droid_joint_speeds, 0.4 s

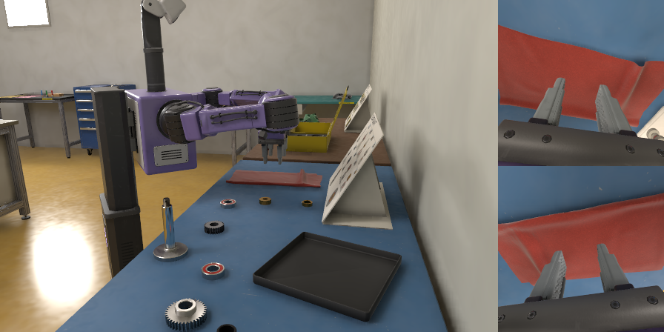R joints 101 47 81 119 -60 -91 47, 441 -101 92, 11 14 -98, -79 61 0, 44. L joints 92 17 89 80 -46 -104 -32, 510 -10 91, -11 -13 -99, 79 -61 -1, 44. Torso joints 708. Base. Camera -226 -1357 466, 40 88 -27, 91 -42 -2

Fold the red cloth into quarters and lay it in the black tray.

[-0.25, -0.10, -0.13, -0.09, -0.39, 0.26, -0.08, 0.53, -0.22, 0.02, -0.07, 0.03, -0.32, 0.26, -0.14, 0.53, -0.001, 0.000, 0.000, 0.000]
